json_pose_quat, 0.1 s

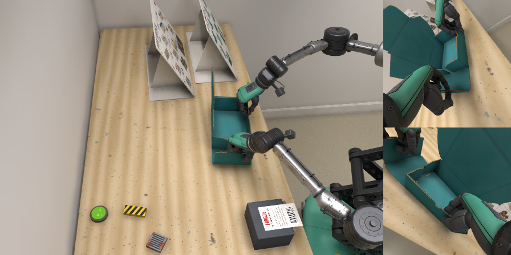R 601 -82 53, -9 -6 -99, 92 38 -11, 0, tips 15 39 124, 22 53 125, 3 50 125, -12 47 121, -27 49 110. L 599 144 55, 11 8 -99, -61 79 0, 0, tips 16 -31 109, 20 -46 106, 7 -45 69, -10 -40 60, -21 -39 54. Base. Camera 608 916 1001, 14 -67 -73, -97 -23 2
{"right": {"position": [0.601, -0.082, 0.053], "rotation": [0.022, -0.555, -0.830, 0.050], "gripper": 0.000, "thumb": [0.015, 0.039, 0.124], "index": [0.022, 0.053, 0.125], "middle": [0.003, 0.050, 0.125], "ring": [-0.012, 0.047, 0.121], "little": [-0.027, 0.049, 0.110]}, "left": {"position": [0.599, 0.144, 0.055], "rotation": [0.067, -0.323, 0.944, 0.020], "gripper": 0.000, "thumb": [0.016, -0.031, 0.109], "index": [0.020, -0.046, 0.106], "middle": [0.007, -0.045, 0.069], "ring": [-0.010, -0.040, 0.060], "little": [-0.021, -0.039, 0.054]}, "base": [0.000, 0.000, 0.000]}

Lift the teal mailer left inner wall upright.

{"right": {"position": [0.599, -0.081, 0.046], "rotation": [0.026, -0.554, -0.830, 0.053], "thumb": [0.017, 0.072, 0.107], "index": [0.020, 0.037, 0.117], "middle": [0.005, 0.040, 0.120], "ring": [-0.011, 0.043, 0.119], "little": [-0.027, 0.050, 0.109]}, "left": {"position": [0.605, 0.122, 0.075], "rotation": [0.071, -0.295, 0.950, 0.070], "thumb": [0.019, -0.043, 0.100], "index": [0.023, -0.035, 0.097], "middle": [0.007, -0.046, 0.066], "ring": [-0.010, -0.041, 0.058], "little": [-0.021, -0.040, 0.052]}, "base": [0.000, 0.000, -0.001]}
